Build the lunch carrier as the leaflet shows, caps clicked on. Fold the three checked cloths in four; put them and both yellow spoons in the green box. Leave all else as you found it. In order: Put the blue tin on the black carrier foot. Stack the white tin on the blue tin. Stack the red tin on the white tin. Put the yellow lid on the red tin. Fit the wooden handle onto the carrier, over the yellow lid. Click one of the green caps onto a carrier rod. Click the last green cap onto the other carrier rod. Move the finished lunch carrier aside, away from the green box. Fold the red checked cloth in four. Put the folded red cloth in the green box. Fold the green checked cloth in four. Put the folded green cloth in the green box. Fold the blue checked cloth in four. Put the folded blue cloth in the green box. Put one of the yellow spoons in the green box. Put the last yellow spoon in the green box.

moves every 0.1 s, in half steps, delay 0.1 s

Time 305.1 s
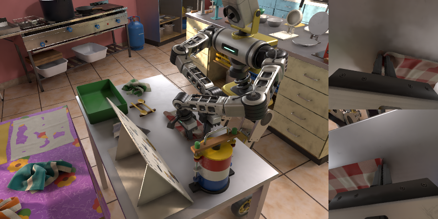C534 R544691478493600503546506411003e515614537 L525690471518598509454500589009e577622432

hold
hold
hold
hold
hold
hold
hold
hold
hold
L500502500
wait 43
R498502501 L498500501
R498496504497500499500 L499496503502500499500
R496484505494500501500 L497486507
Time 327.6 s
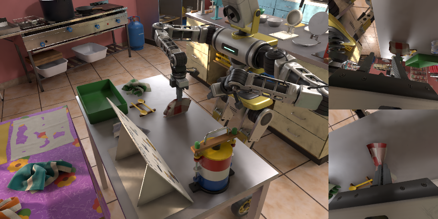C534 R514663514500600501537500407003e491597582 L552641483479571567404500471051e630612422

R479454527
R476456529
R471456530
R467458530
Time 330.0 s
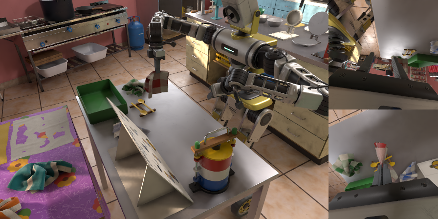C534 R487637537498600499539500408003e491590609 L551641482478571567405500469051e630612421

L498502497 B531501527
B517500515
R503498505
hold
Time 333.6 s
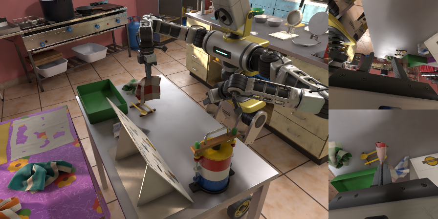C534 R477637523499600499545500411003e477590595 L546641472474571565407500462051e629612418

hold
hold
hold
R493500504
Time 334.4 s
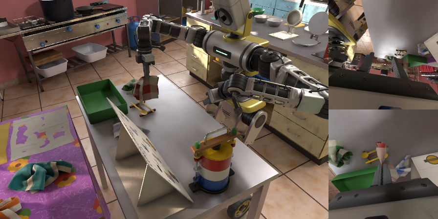C534 R474637525498600500545500411003e477591597 L546641472474571565407500462051e629612418

R441494530500504504500
R434496534503504505500
R431494536503502505500
R429494537501504506500
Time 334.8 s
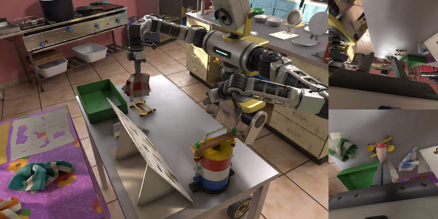C534 R461636532495600501543503410003e478592601 L546641472474571565407500462051e629612418

R430494539501504506500e505498516
R432494538501502506500e504494510
R433494537501502506500
R435498536501504506500
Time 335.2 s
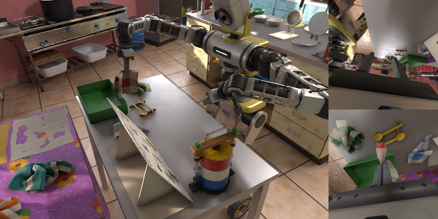C534 R446635540491600502541505409003e479592605 L546641472474571565407500462051e629612418

R436500537503504505500
R439502538503502505500
R440502540501502506500
R440502540503502508500
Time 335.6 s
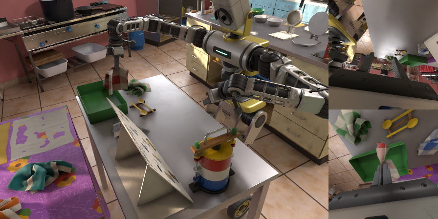C534 R432635549488599504538508408003e479593605 L546641472474571565407500462051e629612418

R442504539504502507500
R443504538504502507500
R442504539503502505500e499496491
R442504539501502506500
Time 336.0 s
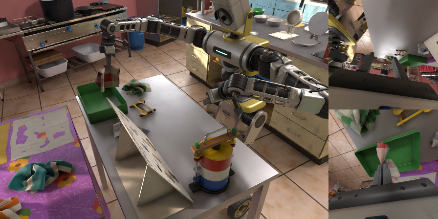C534 R419635557483598506537512408003e478594605 L546641472474571565407500462051e629612418

R442504536503502508500
R445508537504502507500
R448510537504502507500
R453512534503502505500
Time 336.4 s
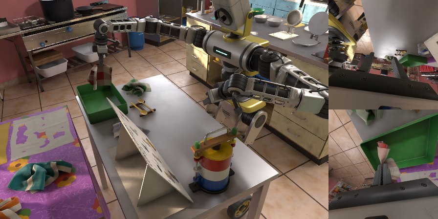C534 R407637566480597509535516407003e477594601 L546641472474571565407500462051e629612418

R457518534503502505500
R462524530504502507500
R469528529
R474532523505500504500
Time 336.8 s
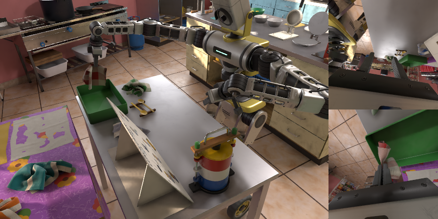C534 R398641574476596512533519407003e476597597 L546641472474571565407500462051e629612418

R479534520505500504500
R485536517504502502500
R489536512
R492530505
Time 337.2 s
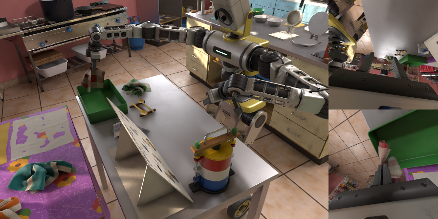C534 R393648578474596515532523408003e475600595 L546641472474571565407500462051e629612418

R495524503503500501500
R498518504
R499512503
R498506501
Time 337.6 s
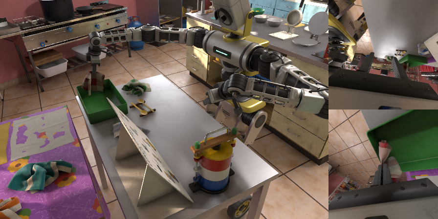C534 R392654579474595516531524408003e474603593 L546641472474571565407500462051e629612418

hold
hold
hold
hold
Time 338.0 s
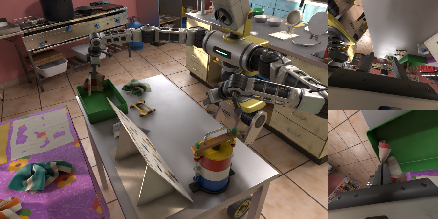C534 R391655580474595516531524408003e474604593 L546641472474571565407500462051e629612418

hold
hold
hold
hold
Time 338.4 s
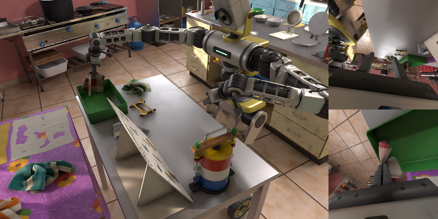C534 R392655580474595516531524408003e474604593 L546641472474571565407500462051e629612418

hold
hold
hold
hold
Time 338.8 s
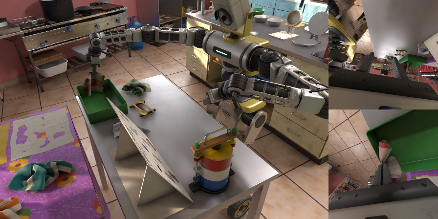C534 R392654580474595516531524408003e474604593 L546641472474571565407500462051e629612418

hold
R502504499502500499500
R503510498503500498500
R503516493505500497500
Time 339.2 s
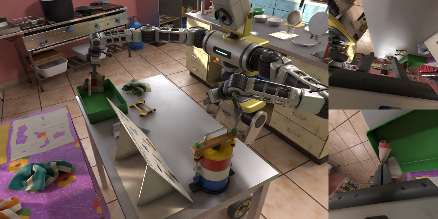C534 R392655579474595517531525408003e474604593 L546641472474571565407500462051e629612418

R505520490508498497500
R508520483510498496500
R511518479510500496500
R512518474511500498500
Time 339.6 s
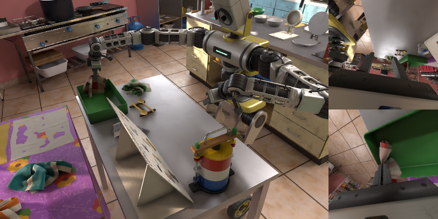C534 R393659577477595522533529410003e474605590 L546641472474571565407500462051e629612418

R512518474510500501500e498498482
R512516474509500499500e500498481 Le500500500
R512514474509500499500
R512518474509498499500
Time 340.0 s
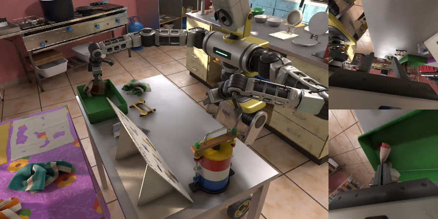C534 R396663571478593529533535412003e474606585 L545641472473571565407500462051e629613418

R513522475509498499500
R510518475507498500500
R510518475507498500500
R511520476509498499500
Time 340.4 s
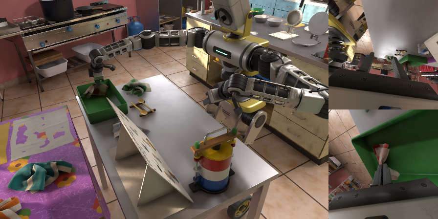C534 R398667565477591534534541415003e473608581 L546641472474571565407500463051e629612418

R511522476510498501500
R512522478508498502500
R512522478507498503500
R511522479507498503500
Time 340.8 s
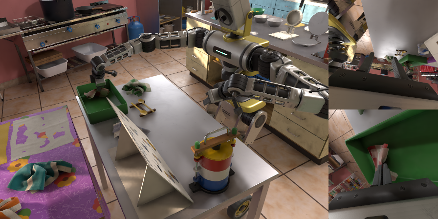C534 R401672560476588540535546419003e474610576 L546641472474571565407500462051e629612418

R510524478507498503500
R511524479507498500500
R510522482507498500500
R509522480506498501500
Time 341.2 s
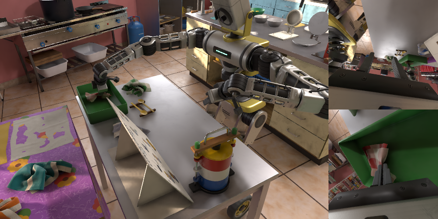C534 R403677556474586544536551422003e474613572 L546641472474571565407500462051e629612418

R508522483504498502500
R508522483504498502500
R508520486506498501500
R507514489
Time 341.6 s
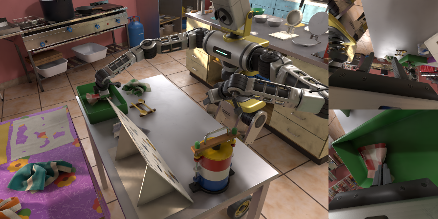C534 R405682552472584547536554424003e475616568 L546641472474571565407500462051e629612418

R503508493
R501504497501500502500
hold
R500500500
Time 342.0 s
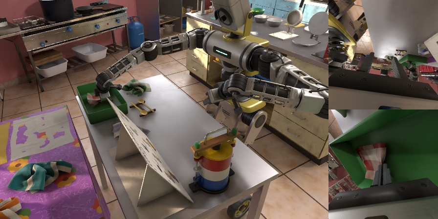C534 R405683551472583548536556425003e476618566 L546641472474571565407500462051e629612418

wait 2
R502504499
R501508497500500500504
R501512497
R501512497500498500508
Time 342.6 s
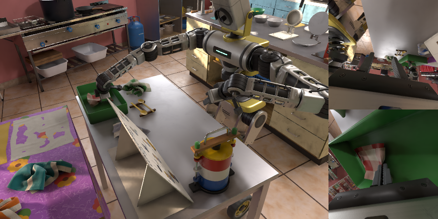C534 R405685550472583548536556425003e476619565 L546641472474571565407500462051e629612418

R501508497
R501502497500500500507
R502496496
R505492492496500498500
